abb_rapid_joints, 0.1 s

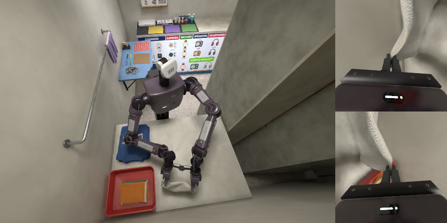R joints 36 34 -47 102 30 -90 -46, 634 -247 219, 64 -42 -65, 55 -35 76, 5. L joints 98 3 -120 61 -25 -5 33, 734 -93 220, 64 -41 -65, -55 36 -76, 5. Torso joints 771. Base. Camera 656 -226 1212, -48 20 -85, 40 92 -2
T_ROB_R: MoveAbsJ [35.9,33.5,-47.0,101.8,30.0,-89.9,-46.1], vmax, fine, tool0;
T_ROB_R: g_MoveTo 5.0;
T_ROB_L: MoveAbsJ [98.2,3.5,-119.7,61.0,-24.9,-4.9,32.9], vmax, fine, tool0;
T_ROB_L: g_MoveTo 4.9;
Set_torso [771.1];
Set_base [0.0,0.0,0.0];

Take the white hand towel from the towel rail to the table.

T_ROB_R: MoveAbsJ [34.5,33.9,-48.4,102.5,30.7,-89.6,-44.6], vmax, fine, tool0;
T_ROB_R: g_MoveTo 0.0;
T_ROB_L: MoveAbsJ [97.6,4.7,-120.7,63.4,-24.0,-6.2,33.3], vmax, fine, tool0;
T_ROB_L: g_MoveTo 0.0;
